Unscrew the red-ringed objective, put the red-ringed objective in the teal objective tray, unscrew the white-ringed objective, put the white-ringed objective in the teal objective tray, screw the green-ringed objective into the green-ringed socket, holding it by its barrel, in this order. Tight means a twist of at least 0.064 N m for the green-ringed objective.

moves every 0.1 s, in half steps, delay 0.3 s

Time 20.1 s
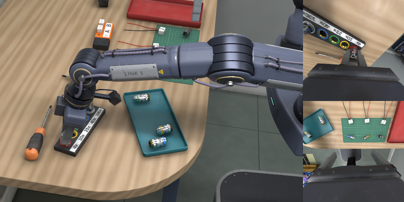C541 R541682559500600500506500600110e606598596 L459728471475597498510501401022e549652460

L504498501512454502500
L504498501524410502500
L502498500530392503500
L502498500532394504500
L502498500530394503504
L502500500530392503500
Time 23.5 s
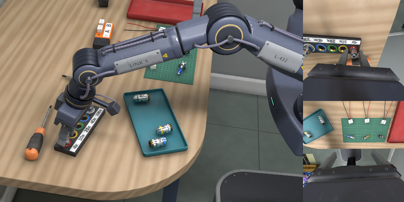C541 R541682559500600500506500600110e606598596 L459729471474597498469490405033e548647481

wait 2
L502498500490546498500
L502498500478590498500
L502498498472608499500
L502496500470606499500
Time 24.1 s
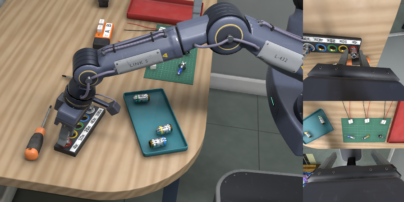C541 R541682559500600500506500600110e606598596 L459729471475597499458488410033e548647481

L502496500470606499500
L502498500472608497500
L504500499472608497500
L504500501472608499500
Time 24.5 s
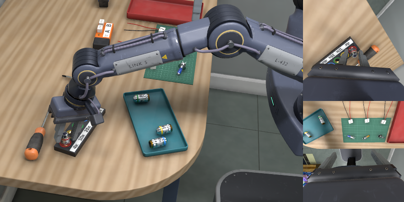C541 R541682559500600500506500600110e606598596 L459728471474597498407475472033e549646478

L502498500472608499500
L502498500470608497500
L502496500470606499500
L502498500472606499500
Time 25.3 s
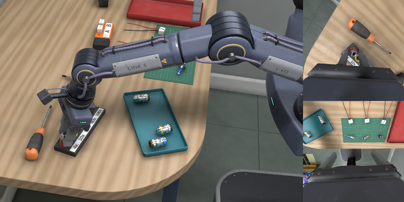C541 R541682559500600500506500600110e606598596 L459728471474597498482497598033e549647471

L504498501472606499500
L502498500470608497500
L502498500470606497500
L502500502472606499500
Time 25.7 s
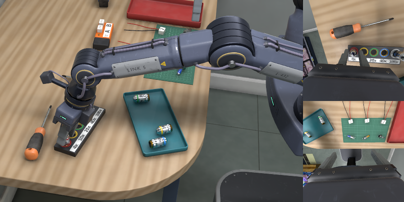C541 R541682559500600500506500600110e606598596 L459728471474596499558517580033e549647467

L502498500472608499500
L502498498472608499500
L502498500472608497500
L504498501470608497500
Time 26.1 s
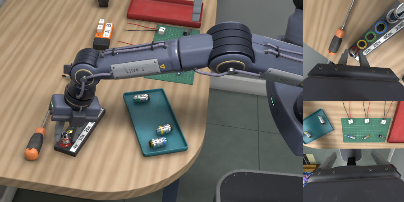C541 R541682559500600500506500600110e606598596 L459728471474597499596526510033e549649465

L504498501472606499500
L502498500472608499500
L502498500472608499500
L502498500474600499494
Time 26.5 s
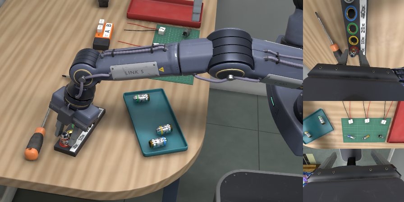C541 R541682559500600500506500600110e606598596 L459729471475597499572518433033e549650462

L502498500482566499500
L502498502492528501500
hold
L502498500500500500494
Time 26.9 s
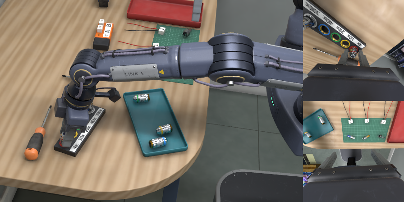C541 R541682559500600500506500600110e606598596 L459729471475597498513502401033e549652460

hold
L502498500500500500494
hold
hold
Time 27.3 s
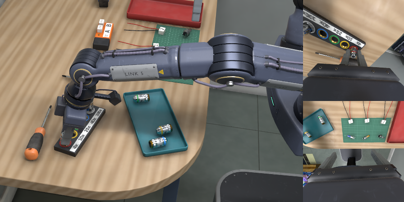C541 R541682559500600500506500600110e606598596 L459729471474597498511501401023e549652460

L502498500512456500500
L502498500524410502500
L502498500530392503500
L502498500532392504500
L502498500532390504500e500500502
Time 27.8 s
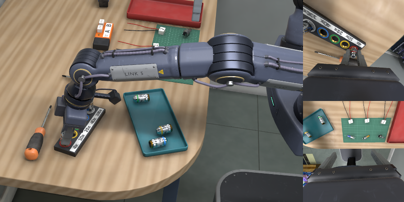C541 R541682559500600500506500600110e606598596 L459729471475597498532506405023e549651462

L502500500530392503504
L502500500530390503500
L502502500530392505500
L502502500530390505500
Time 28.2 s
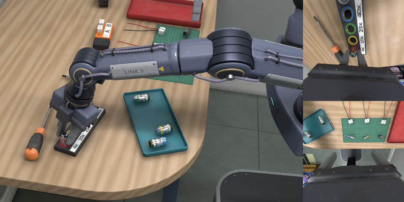C541 R541682559500600500506500600110e606598596 L459728471475597498584521451024e549650463

L504502499528392503500
L504502499528392503500
L504502499528394503500
L504502501528394501500
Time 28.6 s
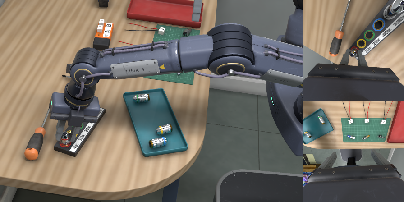C541 R541682559500600500506500600110e606598596 L459728471474597499588524542024e549649466

L504502501528390501500
L504504501528390501500
L504502501528392501504
L504502501528394503500
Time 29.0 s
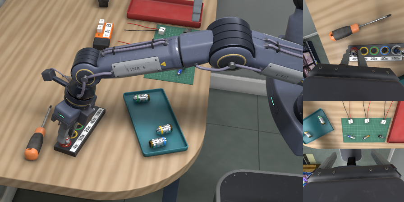C541 R541682559500600500506500600110e606598596 L459728471474597499529509595023e549647469

L504500501530392503500
L504500501532392504500
L502500500532394504500
L502500500532390504504
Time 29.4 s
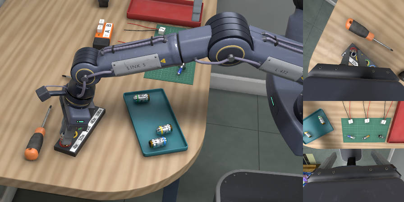C541 R541682559500600500506500600110e606598596 L459728471474597497461492592023e549647472

L502502500530392503500
L502502500530394505500
L502502500530392505500
L502502500528392505500
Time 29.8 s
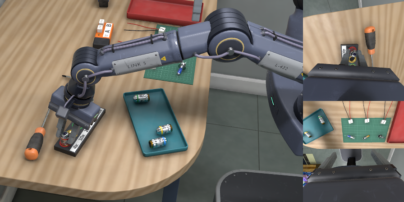C541 R541682559500600500506500600110e606598596 L459728471475597498405476521024e548647476

L504502499528394503500
L504502499528392503500
L504502499526398503510
L504502501516434501509
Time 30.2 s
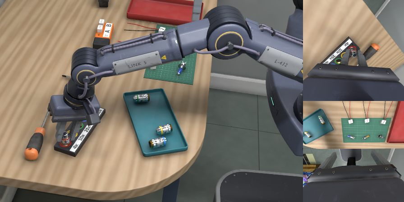C541 R541682559500600500506500600110e606598596 L459728471475597498422478442024e548647479

L502498500506476501500
L502498500502494500500
hold
hold
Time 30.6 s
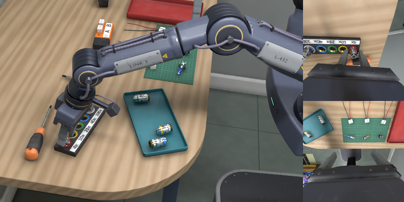C541 R541682559500600500506500600110e606598596 L459728471475597498468490406034e548647481

hold
hold
L502498500488546500500
L502498500476590500500
L502498500472608499500
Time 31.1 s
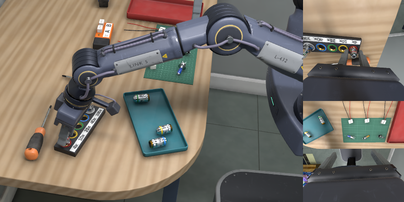C541 R541682559500600500506500600110e606598596 L459728471475597499470491405033e548647481

L502498500472606499500
L502498500470608499500
L504498501470608497500
L504498501470610497500
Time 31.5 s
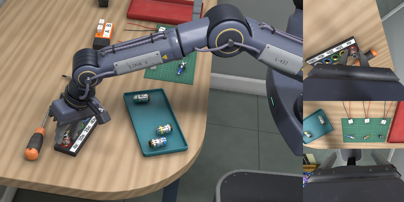C541 R541682559500600500506500600110e606598596 L459729471474597499420478444033e548646479

L502498500472608499500
L502498500472606499500
L502498500472606497500
L502498500470608497500
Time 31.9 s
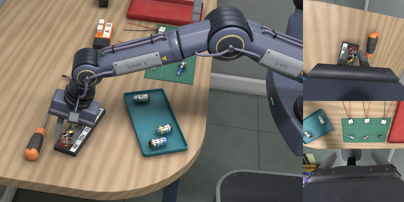C541 R541682559500600500506500600110e606598596 L459729471474597498409476534033e549646475

L502498500470608499500
L502498500472608499500
L504498501472608497500
L504498501472606497500
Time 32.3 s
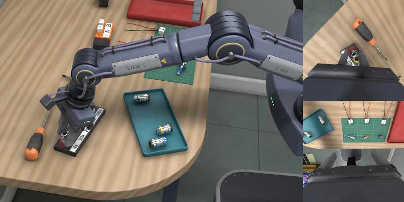C541 R541682559500600500506500600110e606598596 L459729471474597498453489587033e549647473

L502498500470608499500
L502498500472608499500
L502498500472606497500
L502498498472604499500
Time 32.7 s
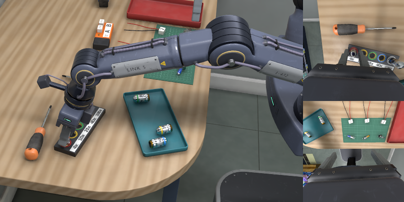C541 R541682559500600500506500600110e606598596 L459729471474597498541513590033e549647468

L502498500472606499500
L502498500470610499500
L504500501470608499500
L504498503472608499500
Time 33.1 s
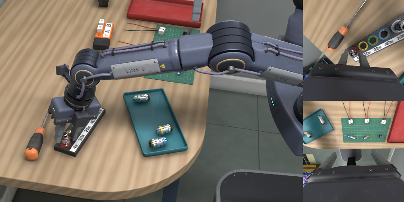C541 R541682559500600500506500600110e606598596 L459728471474597499592525530033e549649465

L502496500472606497500
L502498500470608497500
L502498500472608499500
L502498500472608499500
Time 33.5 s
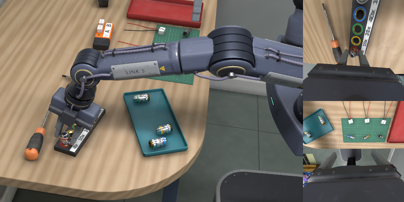C541 R541682559500600500506500600110e606598596 L459728471474597499588523459033e549649463

L502498500474602499494
L502498502484562499500
L502498500494524499500
L502498500498506500500
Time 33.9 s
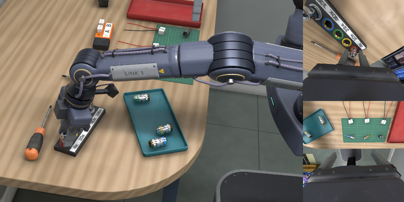C541 R541682559500600500506500600110e606598596 L459728471474597499521504402033e549651461

hold
L504498503500500500494
hold
L504498501500500500494
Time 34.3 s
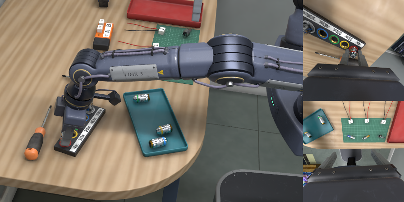C541 R541682559500600500506500600110e606598596 L459729471475597499511501401027e549652460

hold
hold
L504498501512456502500
L504498501524410502500e500500502
L502498500528394501500
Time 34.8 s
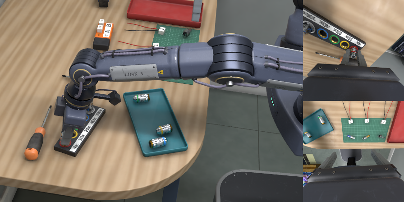C541 R541682559500600500506500600110e606598596 L459729471475597499511501401022e549652460

L502498500530394503500
L502498500532390504500
L502500500532390506504
L502502500530392505500
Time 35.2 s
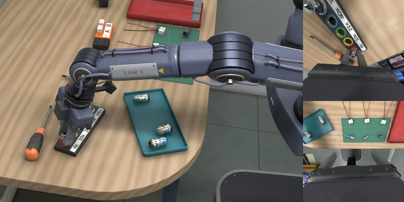C541 R541682559500600500506500600110e606598596 L459728471475597497566515426024e549651462

L502502500530394505500
L502502500530394503500
L502502500530392503500
L504500501528392503500
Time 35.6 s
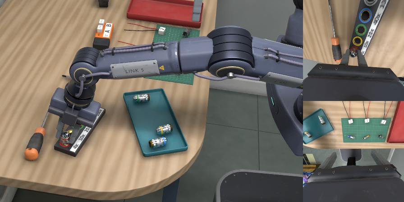C541 R541682559500600500506500600110e606598596 L459728471475597498596525491024e549650464

L504500501528392503500
L504500501528390503500
L504502501528392501500
L504502501528394501500
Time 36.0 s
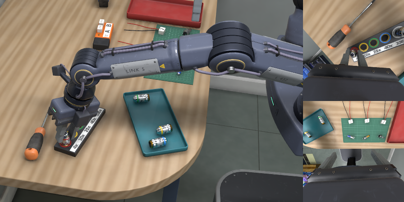C541 R541682559500600500506500600110e606598596 L459728471474597499564518575024e549648467

L504502501528390501504
L504500501528394501500
L504500501530392503500
L502498500532390504500
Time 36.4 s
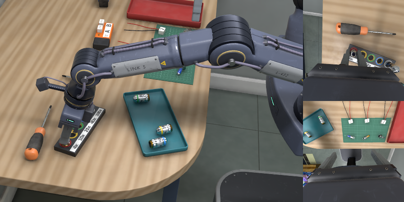C541 R541682559500600500506500600110e606598596 L459728471474597498489499599023e549647471

L502500500532394504500
L502500500532392504504
L500502500530392505500
L500502500530392505500
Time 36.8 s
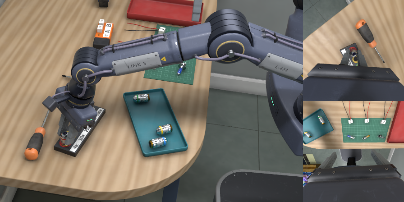C541 R541682559500600500506500600110e606598596 L459728471475597497421481559024e549647474

L500502500530392505500
L502502500530390505500
L504502499528392505500
L504500499528392503500
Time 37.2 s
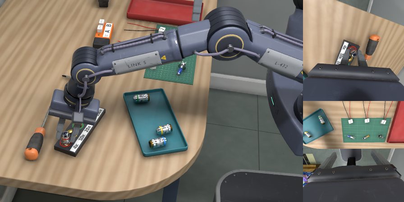C541 R541682559500600500506500600110e606598596 L459728471475597498405476480024e548647477

L504502499526398501510
L504502501516436501508
L502496500506474501500
hold
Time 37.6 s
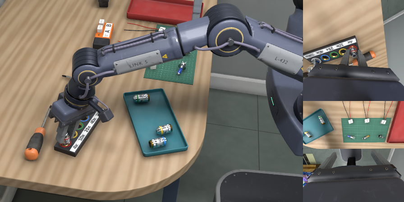C541 R541682559500600500506500600110e606598596 L459728471475597499451486414031e548647481

hold
hold
hold
hold
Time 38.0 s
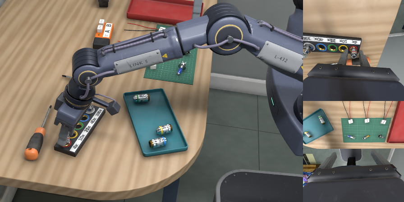C541 R541682559500600500506500600110e606598596 L459728471475597499470491405032e548647481

L502498500488544500500
L502498500476588500500
L502498500472604499500
L502498500472606497500
L502498500472606497500
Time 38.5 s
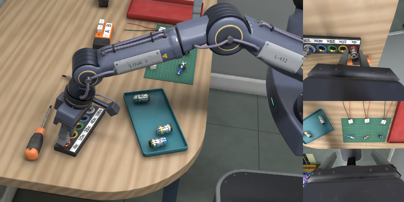C541 R541682559500600500506500600110e606598596 L459728471475597498458487410032e548647481

L502498500472608499500
L502498500474604499500
L504498501472604497500
L504498501472606497500
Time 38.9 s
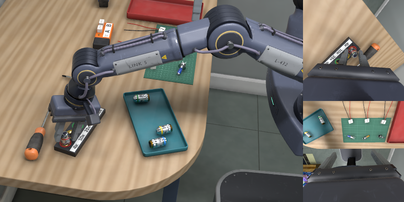C541 R541682559500600500506500600110e606598596 L459728471474597498405474481032e549646477

L502498500472604499500
L502498500472606499500
L502498500472604497500
L502498500472606497500
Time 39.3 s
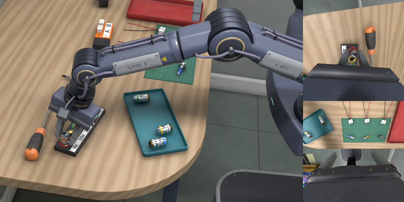C541 R541682559500600500506500600110e606598596 L459728471474597499421480558032e549646473

L502498502472606499500
L502498500472604499500
L504498501472608499500
L504498501472606497500
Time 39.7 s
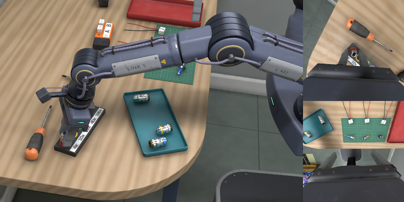C541 R541682559500600500506500600110e606598596 L459729471474597499486498599032e549647470

L502498500472604499500
L502500500472604499500
L502498500472604499500
L502498500470608499500
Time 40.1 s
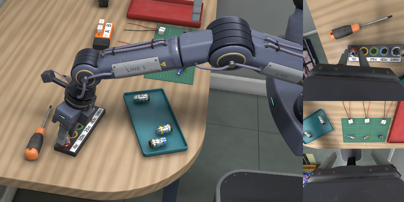C541 R541682559500600500506500600110e606598596 L459728471474597499561517577032e549648467

L502498500472606499500
L504498501472606497500
L502498500472606499500
L502498500472604499500
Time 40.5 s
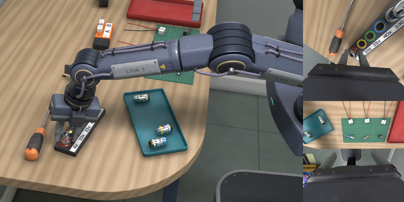C541 R541682559500600500506500600110e606598596 L459728471474597499596526507032e549649464

L502498500472600499494
L502498500482564499500
L502498500494526499500
L502498500
